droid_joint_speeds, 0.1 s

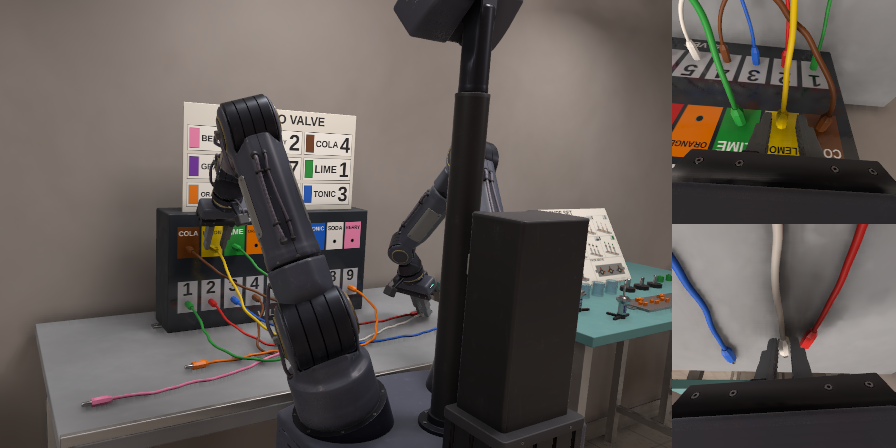R joints -2 35 -13 103 -66 45 115, 492 -385 27, 14 -51 -85, 96 26 0, 14. L joints -17 26 -6 84 -30 45 23, 611 176 222, 52 0 -85, 0 100 0, 29. Torso joints 501. Base. Camera -673 622 475, 85 -51 -14, -51 -86 5

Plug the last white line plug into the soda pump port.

[-0.06, -0.42, 0.14, 0.11, 0.04, 0.05, -0.63, 1.00, -0.33, -0.23, -0.24, 0.22, -0.27, 0.19, 0.71, 0.73, 0.000, 0.000, 0.000, 0.00]
